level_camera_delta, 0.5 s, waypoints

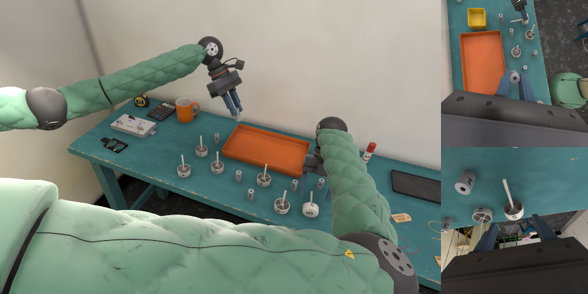R 306 659 529, -15 88 -45, 95 0 -31, 73. L 56 485 750, 43 84 -34, -68 5 -73, 19. Camera 1541, 0 66 75, 100 0 0

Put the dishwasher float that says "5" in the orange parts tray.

R495554486501499500500 L500500500500500500490
